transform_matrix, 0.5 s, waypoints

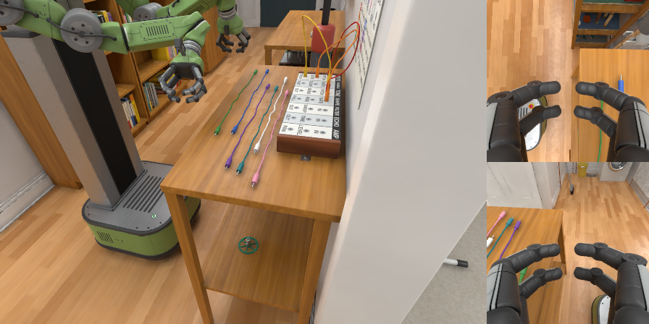R 411 -165 851, 11 -84 -53, -99 -13 0, 16, tips 19 -16 130, 18 16 131, -18 15 131, -18 -16 131. L 426 293 852, -1 42 -91, 100 1 0, 17, tips 18 16 130, 18 -17 130, -18 -16 131, -18 16 130. Base. Camera 792 -800 1183, -25 75 -61, 96 28 -4
right matrix: 0.073 -0.991 0.109 0.411 -0.524 -0.131 -0.841 -0.165 0.849 0.004 -0.529 0.851; gripper: 0.016; thumb: 0.019 -0.016 0.130; index: 0.018 0.016 0.131; middle: -0.018 0.015 0.131; ring: -0.018 -0.016 0.131
left matrix: -0.003 1.000 -0.007 0.426 0.908 0.005 0.420 0.293 0.420 -0.005 -0.908 0.852; gripper: 0.017; thumb: 0.018 0.016 0.130; index: 0.018 -0.017 0.130; middle: -0.018 -0.016 0.131; ring: -0.018 0.016 0.130
base: 0.000 0.000 0.000

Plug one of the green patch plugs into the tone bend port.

right matrix: 0.072 -0.991 0.109 0.411 -0.524 -0.131 -0.842 -0.165 0.849 0.004 -0.529 0.851; index: 0.018 0.016 0.130; middle: -0.018 0.016 0.131; ring: -0.018 -0.015 0.131
left matrix: -0.003 1.000 -0.007 0.427 0.908 0.006 0.420 0.293 0.420 -0.005 -0.908 0.852; thumb: 0.018 0.017 0.130
base: 0.096 0.000 0.000
